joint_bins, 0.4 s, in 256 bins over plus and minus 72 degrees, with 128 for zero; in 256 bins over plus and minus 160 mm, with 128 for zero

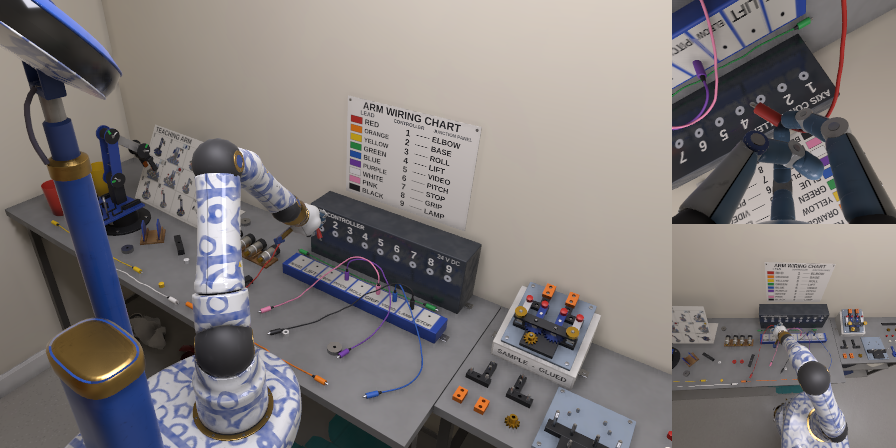R joints -49 31 -27 113 -19 -9 10, 617 251 1016, 72 23 -66, 45 57 69, 14, tips 0 28 102, 8 1 143, -8 2 144. Torso joints 570. Base. Camera -380 -597 1841, 67 52 -53, 62 -79 1

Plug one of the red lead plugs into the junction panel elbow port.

140 146 133 132 147 82 139 0 128 128 128 128 128 128 128 128 128 128 128 128 128
